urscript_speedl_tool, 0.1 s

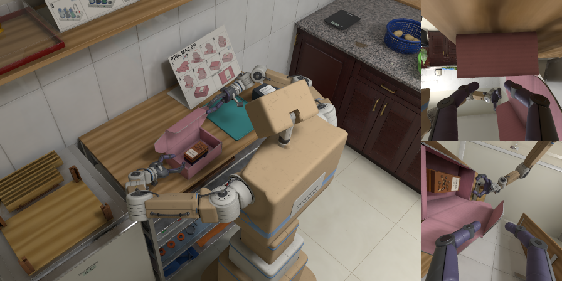R -4 1255 1317, -74 14 -65, 9 -95 -31, 44, tips 0 -28 146, 0 32 146. L -147 1387 1121, 64 29 71, -74 0 67, 46, tips 0 31 146, 0 -31 147. Base. Camera 1484, 0 75 67, 100 0 0

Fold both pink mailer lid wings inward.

speedl(in_tool([0.008, -0.062, -0.110, 0.22, 0.14, -1.10]), a=5) # right
rq_move(165) # right
set_thumb([0.000, 0.000, 0.000]) # right
set_index([0.000, 0.000, 0.000]) # right
speedl(in_tool([-0.025, 0.005, -0.141, 0.00, 0.00, 0.00]), a=5) # left
rq_move(166) # left
set_thumb([0.000, -0.009, -0.004]) # left
set_index([0.000, 0.014, -0.003]) # left
set_base([0.000, 0.000, 0.00])
